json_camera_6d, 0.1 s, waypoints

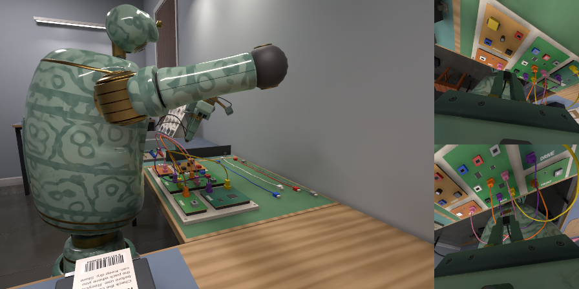R -93 -27 823, -43 90 7, 25 19 -95, 15. L -109 -48 1000, -30 95 -6, 64 16 -75, 15. Base. Camera 1121, 1 -98 -20
{"right": {"position": [-0.093, -0.027, 0.823], "rotation": [0.867, 0.394, 0.304, 0.248, 0.189, -0.950], "gripper": 0.015}, "left": {"position": [-0.109, -0.048, 1.000], "rotation": [0.710, 0.263, 0.654, 0.637, 0.157, -0.755], "gripper": 0.015}, "base": [0.000, 0.000, 0.000]}

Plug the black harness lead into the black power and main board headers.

{"right": {"position": [-0.127, 0.010, 0.832], "rotation": [0.719, 0.532, 0.447, 0.420, 0.179, -0.890], "gripper": 0.000}, "left": {"position": [-0.125, 0.029, 0.997], "rotation": [0.718, 0.515, 0.468, 0.444, 0.180, -0.878], "gripper": 0.000}, "base": [0.000, 0.000, 0.001]}
